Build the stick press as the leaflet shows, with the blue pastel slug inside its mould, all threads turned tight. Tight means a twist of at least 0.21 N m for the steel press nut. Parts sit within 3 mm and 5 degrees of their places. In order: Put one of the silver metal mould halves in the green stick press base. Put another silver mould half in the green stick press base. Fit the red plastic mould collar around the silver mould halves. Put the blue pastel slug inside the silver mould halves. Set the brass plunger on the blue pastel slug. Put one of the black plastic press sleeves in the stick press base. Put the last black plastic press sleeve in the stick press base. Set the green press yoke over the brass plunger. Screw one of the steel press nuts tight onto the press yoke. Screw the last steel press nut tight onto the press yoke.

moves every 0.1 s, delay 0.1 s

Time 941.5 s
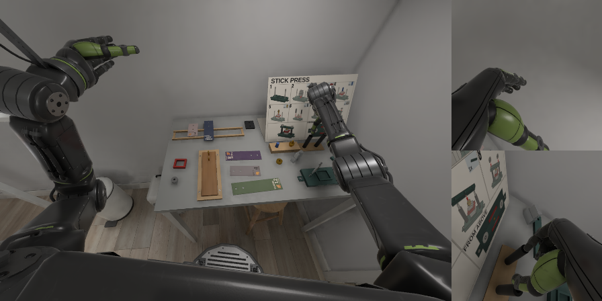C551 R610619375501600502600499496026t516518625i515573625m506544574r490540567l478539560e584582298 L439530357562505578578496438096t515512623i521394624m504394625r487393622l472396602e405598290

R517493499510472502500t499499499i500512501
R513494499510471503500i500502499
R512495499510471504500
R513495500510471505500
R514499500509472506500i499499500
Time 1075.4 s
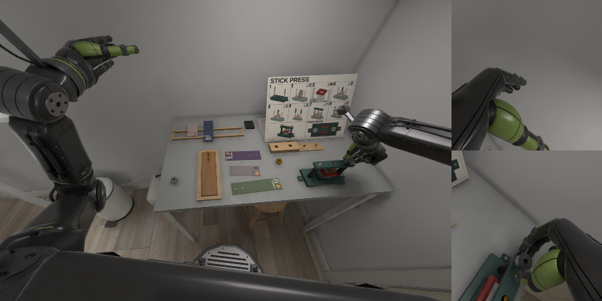C551 R619613333501600501599499515024t515526625i524566625m506564626r490540566l478539559e627544263 L438530356562505578578496438096t515512623i521394624m504394625r487393622l472396602e404598290

Ri500495500
Ri500493500
hold
Rt501511498i499494498m500495499r500500499l501500499
Rt502522494i498490495m499490497r500500497l501500497
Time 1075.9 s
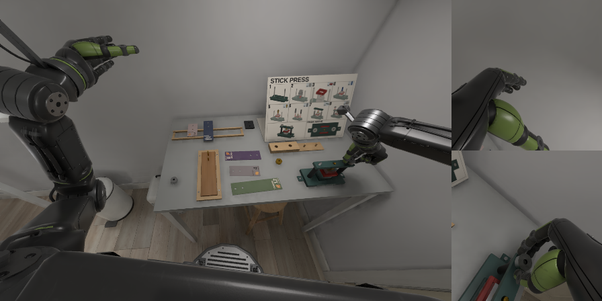C551 R619613333501600501599499515023t515524624i524561627m507564625r490540566l478539559e627544263 L438530356562505578578496438096t515512623i521394624m504394625r487393622l472396602e404598290

Rt503532488i497484493m499486494
R499499499500501500500t503533487i497483492m499486493r500500497
R500498499500510500500i496482493m499485493r500500497l501500497
R500498499500521500500i496482493
R500498498500524500500t503529489i497484494m500486494r500500497
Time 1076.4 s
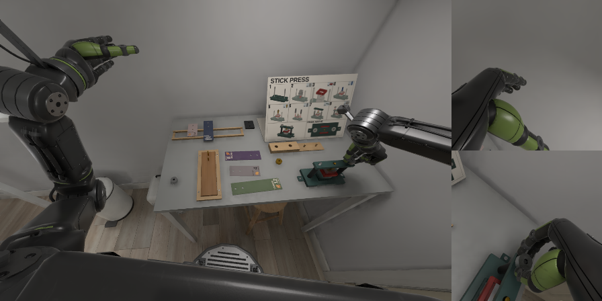C551 R619613333501600501600499508017t515528624i524560625m506562624r490540562l479539556e626545264 L438530356562505578578496438096t515512623i521394624m504394625r487393622l472396602e404598290

R499498497499521500500t505530489m500485494r500500497l500500498
R499498497499513499500t507532488m500483493l500500498
R499498497500505499500m498482491r500501498l500501498
Rt509531487
hold
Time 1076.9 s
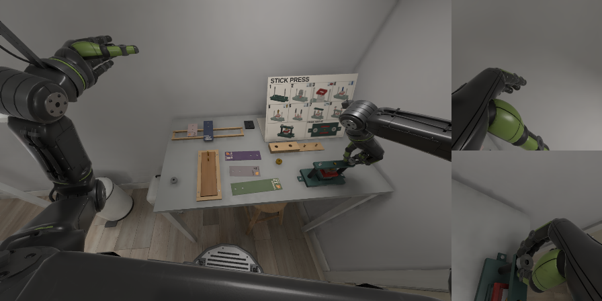C551 R619613333502600500598499479016t511529624i525557625m507564625r491540558l479539553e623545270 L438530356562505578578496438096t515512623i521394624m504394625r487393622l472396602e404598290

R499498496500501501500t510531487r499501499l500501499
R499498496500506501500
R499498496500512500500
R499498497500515500500r500501499l500501499e493498511
R500498497500516500500
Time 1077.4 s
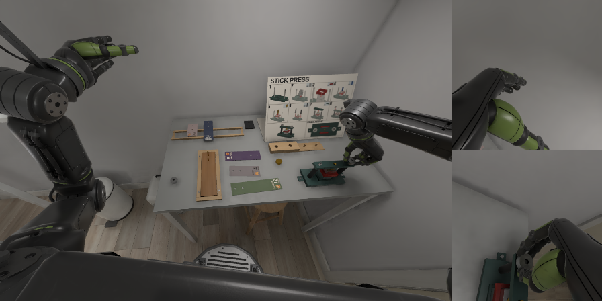C551 R618613333501600501596499471016t511529623i525557625m504563625r490541557l479541551e622546271 L438530356562505578578496438096t515512623i521394624m504394625r487393622l472396602e404598290

R500498497499516500500
R500498497499515500500t513530488i495486494r500501499
R500498497500513500500
R500498496500510500500
R499498496500497500500t516530488m501481491
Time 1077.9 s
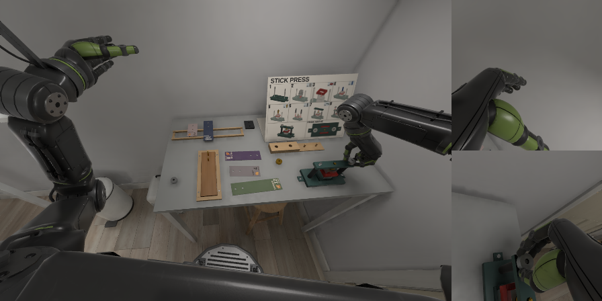C551 R619613333501600501585500447015t508530623i525557625m504564625r490542556l478542551e620546276 L438530356562506578578496438096t515512623i521394624m504394625r487393622l472396602e404598290

R499498496499485500500
R499498496500487500500
R499498497500495500500
Rt513531487i496484493
hold
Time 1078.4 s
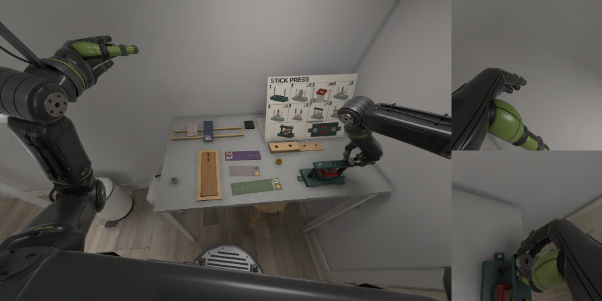C551 R619613333501600501591499459016t512529624i525558625m504563625r490543556l478542551e621546274 L438530356562505578578496438096t515512623i521394624m504394625r487393622l472396602e404598290

Rt510525491i497487495m501485493
Rt504510498i498495499m501494498
Rt500499500i500501500m500501500
Rt500497500i500503500m500503500
R500499498500500500500t500496500i500505500m499505500
R500499498500493500500t502492500i500513499m500510500r500498503l500499501
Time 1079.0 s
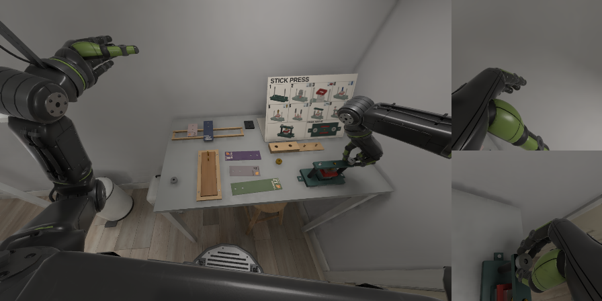C551 R619613333501600501591499459020t512527624i525561626m504565625r490543556l478542551e621546274 L438530356562505578578496438096t515512623i521394624m504394625r487393622l472396602e404598290

R499499497500483500500i499514499m501507500r500498506l500498505
R499498499500472500500t502497500i499508499m502503500r500499505l500498504e510496483
R500498500500465500500i499501500r500499503l501499506
R500499500500468500500m501499500r500500502
R499499499500476500500m501500500r500500502l501500504
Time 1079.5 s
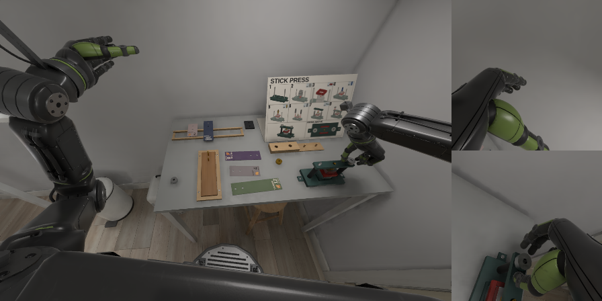C551 R619613333501600500600499497037t514521624i524573625m505572625r490541561l478540555e625545267 L438530356562505578578496438096t515512623i521394624m504394625r487393622l472396602e404598290

R499499500500487500500r500500502l500500502
Rr500500502
R500499499r500500502l500500501
R500498499501500500500r500500502
Rr500500502
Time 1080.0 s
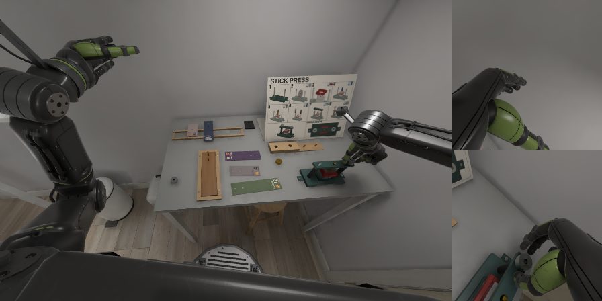C551 R619613333501600500598499519035t514521624i524572625m506572625r490540564l479539559e628545262 L438530357562505578578496438096t515512623i521394624m504394625r487393622l472396602e404598290

Rt501504500i500496500m500496500
R499499498m500495500
Ri500496500
Rt500503500i500496500m500495500
Rt500503500i500496500m500495500
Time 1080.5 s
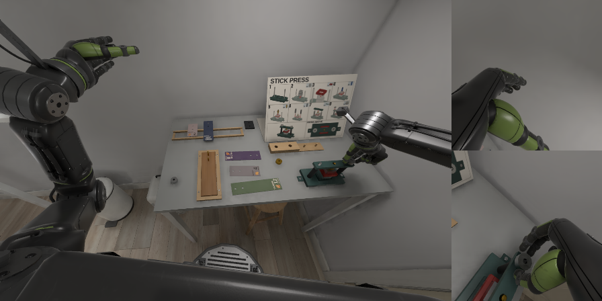C551 R619613333501600501598499520028t515525624i524568625m506568625r490540566l479539560e628546261 L438530356562505578578496438096t515512623i521394624m504394625r487393622l472396602e404598290

Ri500496500m500495500
Rt500498500i500496500m500495500
Ri500496500m500500499
Ri500496500m500501499
Rt500505500i499499500m500496499
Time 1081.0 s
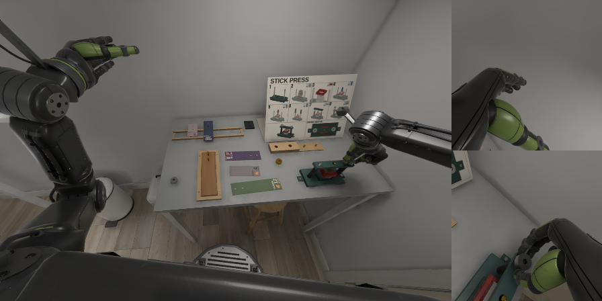C551 R619613333501600501598499519024t515524624i524562625m506564625r490540566l479539560e628546261 L438530356562505578578496438096t515512623i521394624m504394625r487393622l472396602e404598290

Rt501518496i498493498m500490497r500500498l500500498
Rt502521495i498492497m499489497r500500497
R499499499500501500500t502521493i498490496m499489495l501500497
R500499499500510501500t502522493i498489496m499488495r500500497e495496510
R500498499500521501500r500500497l501501498
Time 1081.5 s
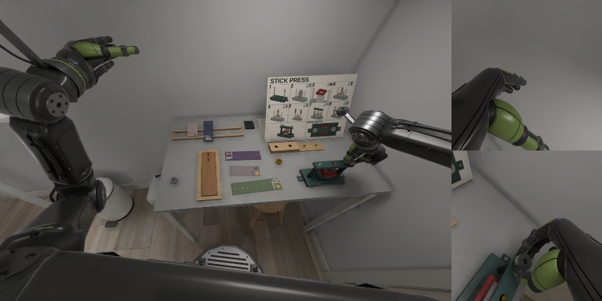C551 R619613333501600501599499517019t515527624i523562625m506562625r490540563l479539557e628546262 L438530356562505578578496438096t515512623i521394624m504394625r487393622l472396602e404598290

R500498498500524500500t503525492i499489496m500487494l500500498
R499499498500521500500t505528490i499488496m500485493r500500497l500500498
R499498497500514500500t506531488i498488495m499482492l500500498
Rt508530488m498481491r500500497l500501498
Rl500501498
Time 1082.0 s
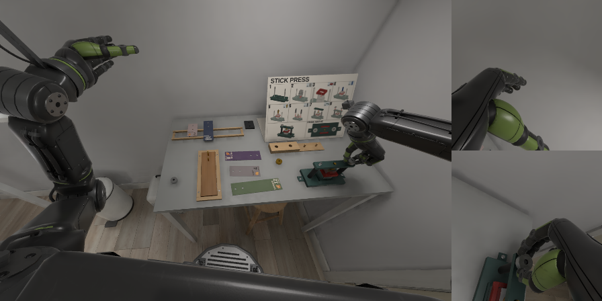C551 R619612333501600501599500483017t511529624i524559624m507563626r491540559l479540554e624545268 L438530356562505578578496438096t515512623i521394624m504394625r487393622l472396602e404598290

Rr499501498l500501498
R499498496500501500500
R499498496500506500500
R499498496500512500500r500501499l500501499
R499498496499514500500
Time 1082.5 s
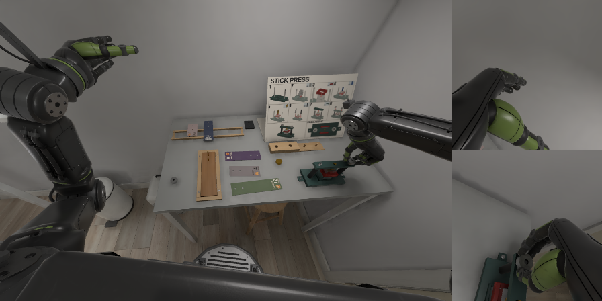C551 R619612333501600502597500478017t512529623i523559624m504563626r490541557l478541552e623545269 L438530356562505578578496438096t515512623i521394624m504394625r487393622l472396602e404598290

R499498496499515500500
R499498496500516500500t510529488i498490496m501480490r500502499
R499498497500515500500
R499498497500513500500
R499498498500509500500
